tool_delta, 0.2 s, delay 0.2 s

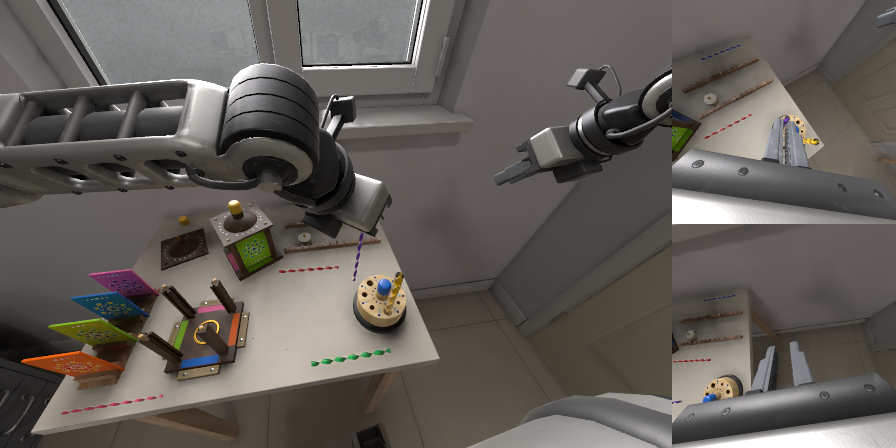R 319 218 361, -13 82 56, 97 0 23, 18. L 37 227 252, 38 80 45, 80 -5 -59, 5. Base. Camera 472, 0 68 73, 100 0 0

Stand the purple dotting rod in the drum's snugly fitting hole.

R500500500 L522533539484516525495 B500500500
